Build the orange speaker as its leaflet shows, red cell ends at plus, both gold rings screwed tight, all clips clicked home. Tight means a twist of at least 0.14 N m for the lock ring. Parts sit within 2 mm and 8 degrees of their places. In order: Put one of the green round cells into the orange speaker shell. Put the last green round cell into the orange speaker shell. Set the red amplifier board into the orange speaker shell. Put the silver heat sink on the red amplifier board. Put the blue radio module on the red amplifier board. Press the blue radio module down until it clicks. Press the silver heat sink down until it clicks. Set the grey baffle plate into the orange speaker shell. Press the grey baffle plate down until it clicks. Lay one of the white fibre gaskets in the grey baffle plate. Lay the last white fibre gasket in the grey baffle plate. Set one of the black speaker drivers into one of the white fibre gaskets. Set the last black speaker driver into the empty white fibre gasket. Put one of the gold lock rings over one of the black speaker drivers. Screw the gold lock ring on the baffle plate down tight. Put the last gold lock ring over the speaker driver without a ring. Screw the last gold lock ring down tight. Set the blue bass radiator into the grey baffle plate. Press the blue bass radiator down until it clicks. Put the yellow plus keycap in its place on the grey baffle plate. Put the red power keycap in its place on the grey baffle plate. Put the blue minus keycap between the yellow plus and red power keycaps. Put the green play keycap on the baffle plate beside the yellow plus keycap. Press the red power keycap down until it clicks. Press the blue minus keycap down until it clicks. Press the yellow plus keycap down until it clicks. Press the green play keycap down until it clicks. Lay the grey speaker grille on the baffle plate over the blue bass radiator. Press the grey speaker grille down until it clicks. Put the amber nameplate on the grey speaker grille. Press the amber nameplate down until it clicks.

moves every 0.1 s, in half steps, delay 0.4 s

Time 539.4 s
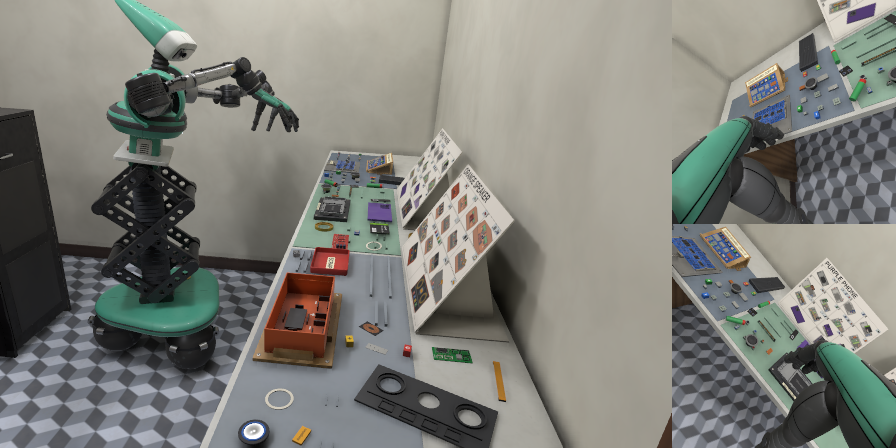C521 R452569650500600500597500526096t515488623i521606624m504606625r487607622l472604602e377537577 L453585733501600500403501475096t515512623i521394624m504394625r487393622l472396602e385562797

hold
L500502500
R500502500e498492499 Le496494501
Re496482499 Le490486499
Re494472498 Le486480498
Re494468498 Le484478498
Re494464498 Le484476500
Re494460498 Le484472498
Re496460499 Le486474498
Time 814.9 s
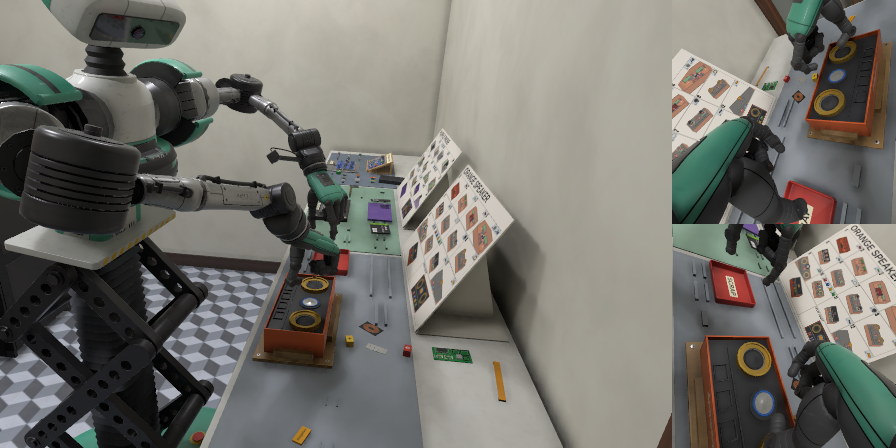C521 R499608450500600501573499569030t516516607i516577608m506543574r490540566l479539559e445533361 L503603502500600500437500578041t515491625i515415626m506457574r490460566l479461560e441535589

Rt509563466i509535484m500599496r493598517l478577525
Rt489546473i507516489r496576488l483575498
Rt489525483m501512492r500532482l495541486
Rt494505498i498490509r500509492l500510492
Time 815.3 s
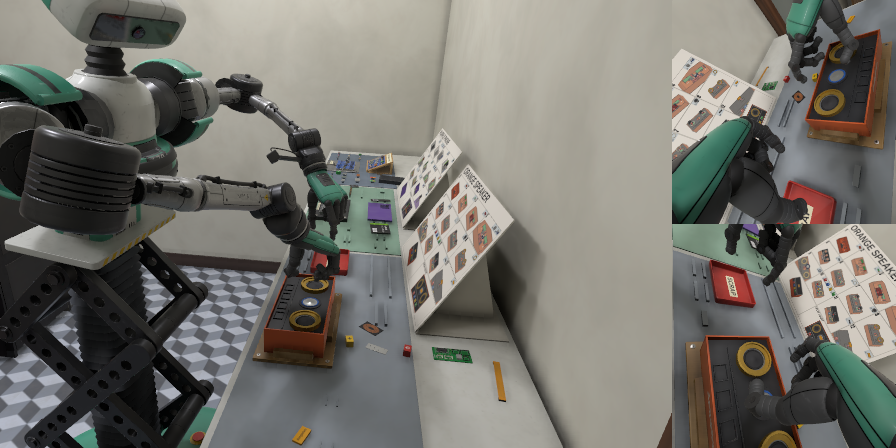C521 R499608450500600501573499569032t562546607i518617614m503570620r489549601l481540577e445533361 L503603502500600500437500578041t515491625i515415626m506457574r490460566l479461560e441535589

Rt497486510i491461525m499458519r501480512l501493505
Rt487470515i490430527m500414501r504431513l506463513
Rt475459509i495421515m502407466r507405481l515430495
Rt467457496i499446503m503439450r506425453l516433467
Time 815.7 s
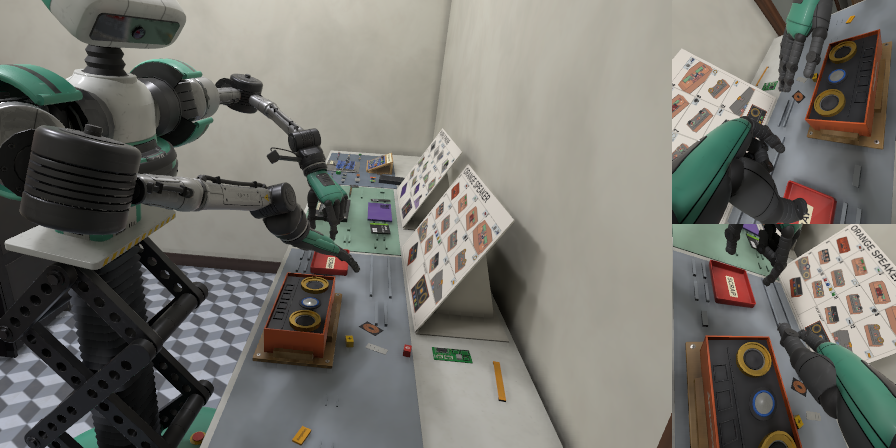C521 R499608450500600501573499569028t562601574i526642600m504647608r482639603l459617591e445533361 L503603502500600500437500578041t515491625i515415626m506457574r490460566l479461560e441535589

Rt474470492i501473497r504468452l506460457
Rt486483495i500493498l505490471
Rt493495497i501497499m500499496r500500492
R501502498502500499500t497498498i501496499r500500497l501500497
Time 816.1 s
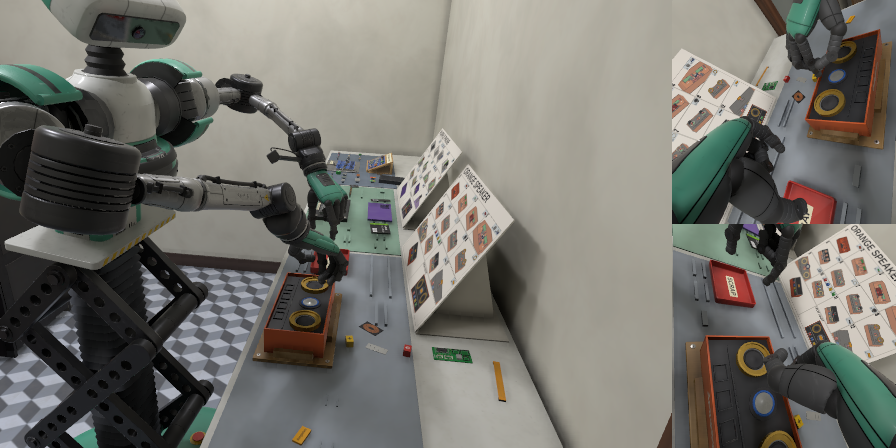C521 R499608450500600501573499569000t542569588i516566628m505552599r488555604l473562599e445533361 L503603502500600500437500578041t515491625i515415626m506457574r490460566l479461560e441535589

R498514493512500487500i501496499l501500499
R492526490523500477500i500497499
R489530487528500472500
R491528487526500474500
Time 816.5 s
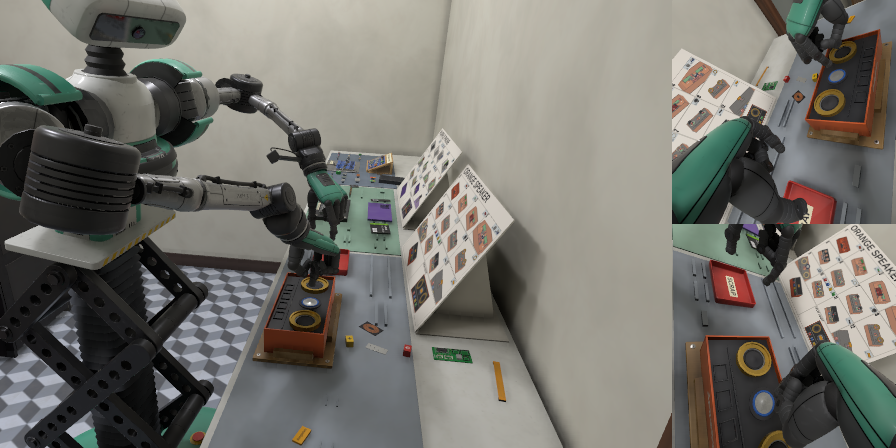C521 R499608450501600501573499569000t523546581i517551625m506544575r490540567l477539561e445533361 L503603502500600500437500578041t515491625i515415626m506457574r490460566l479461560e441535589

R494526492517500484500
R499522498
R502522501
R499526502
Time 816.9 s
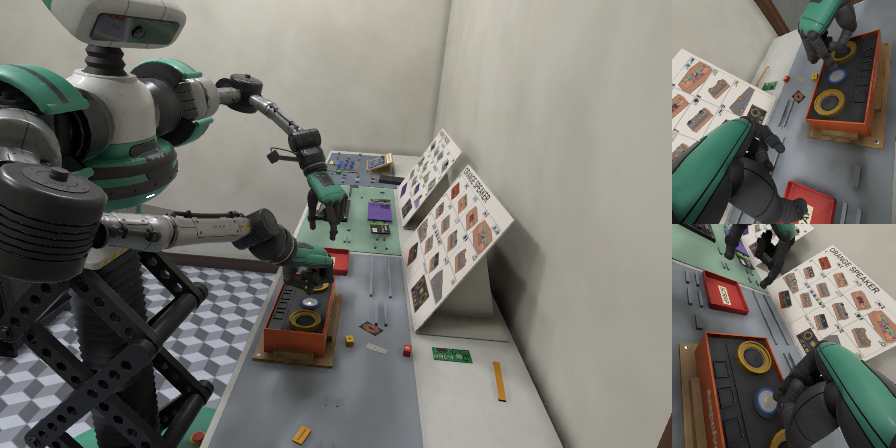C521 R499613448516597516571477567000t521545580i517547624m506543574r490540566l478539560e437542354 L503603502500600500437500578041t515491625i515415626m506457574r490460566l479461560e441535589

R498530499
R496538499
R497540497
R496536499 L504502501
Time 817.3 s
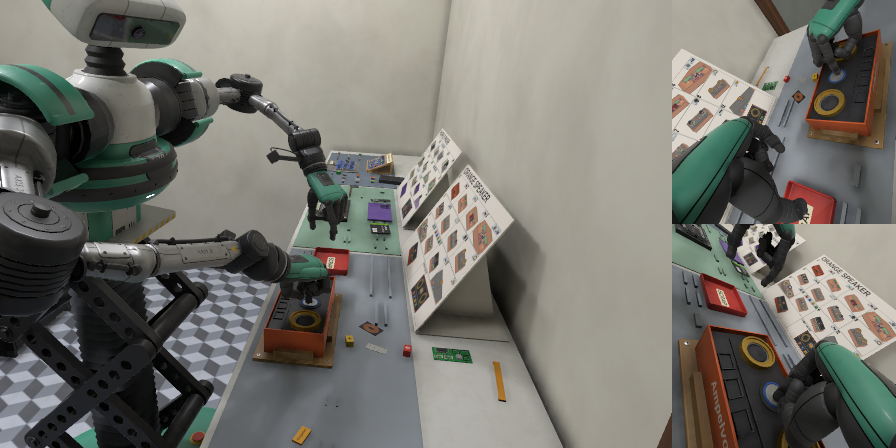C521 R499617448521595521569470565000t521545580i517547624m506543574r490540566l478539560e432550352 L503603502500600500437500578041t515491625i515415626m506457574r490460566l479461560e441535589

R498522499
R498506499
R500492500i500501500e508482500
R501478502495500505500
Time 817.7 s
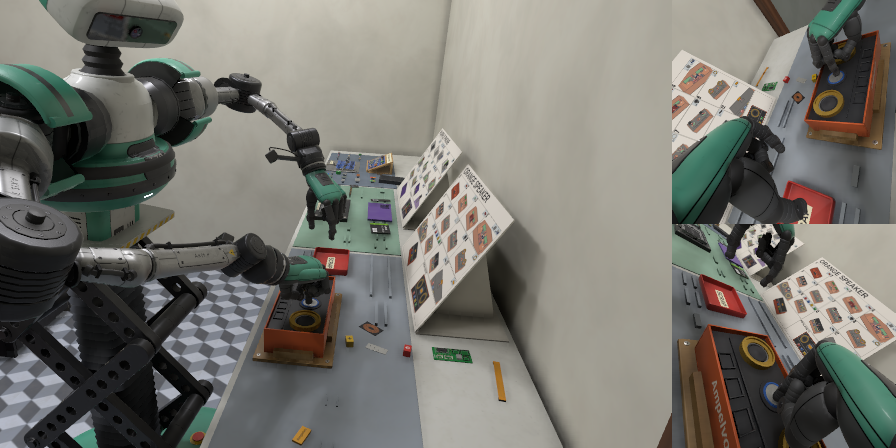C521 R499617448523595523569468565000t521545580i517547624m506543574r490540566l478539560e431552352 L503602502501600500437500578041t515491625i515415626m506457574r490460566l479461560e441535589

R506460510483500516500i500499500
R508454517468500533500i500498500
R510458517466500534500
R506476510478500521500i500501500
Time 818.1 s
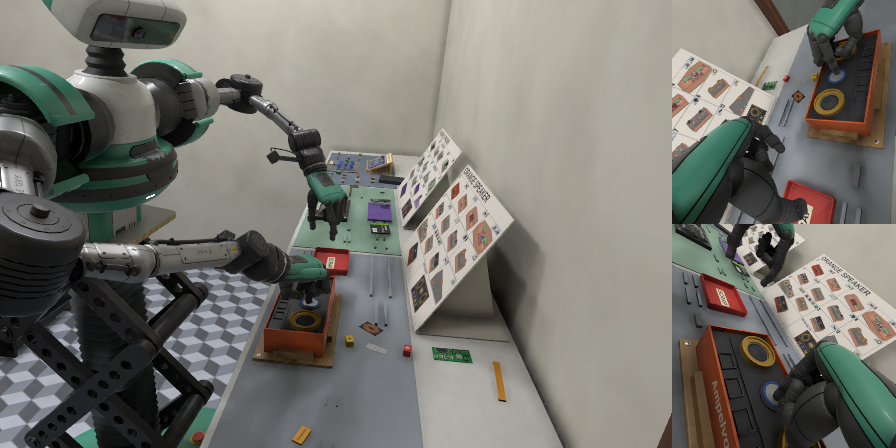C521 R499616448521596521570470565000t521545580i517548624m506543574r490540566l478539560e432550352 L503603502500600500437500578041t515491625i515415626m506457574r490460566l479461560e441536589

R499492502492500508500i500501500
hold
hold
hold
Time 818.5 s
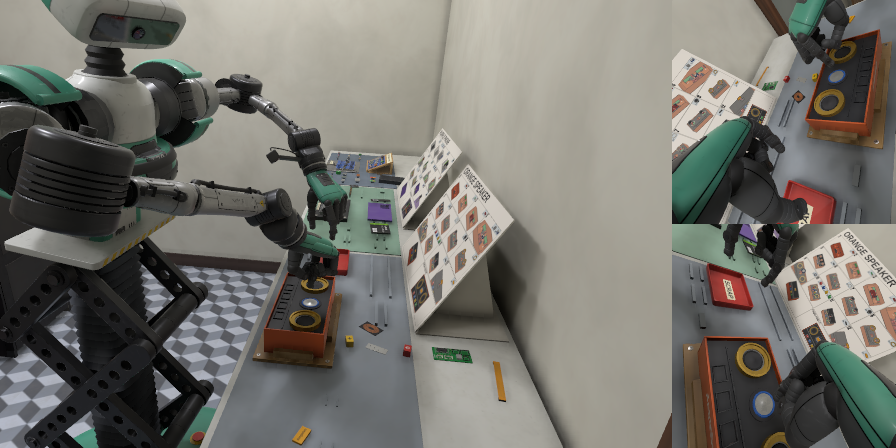C521 R500608450502600503573497568000t521545580i517546624m506543574r490540566l478539560e444533359 L503603502500600500437500578041t515491625i515415626m506457574r490460566l479461560e441535589

Ri500498500
Rt500500506i499504502
Rt498494525i497522505
Rt496473542i497543503
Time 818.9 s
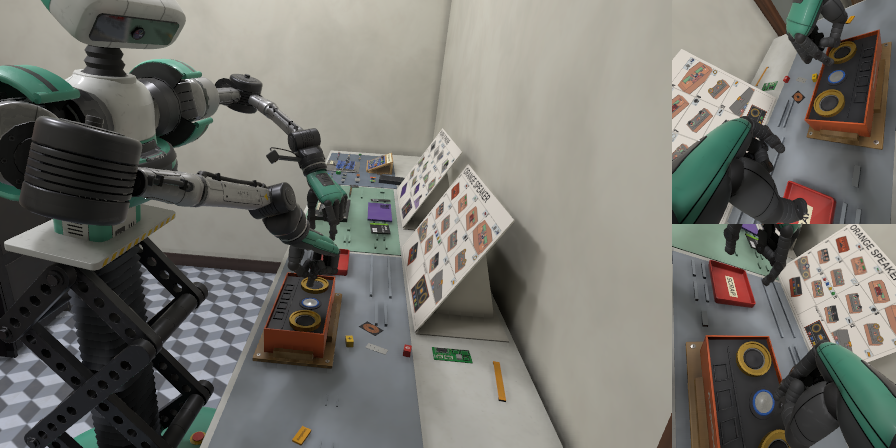C521 R499608450500600501573499568000t521545580i517547624m506543574r490540566l478539560e445531361 L503603502500600500437500578041t515491625i515415626m506457574r490460566l479461560e441535589

Rt495449536i499551498l501500500
Rt496452519i500539495
Rt498467502i501522495
Rt499486498
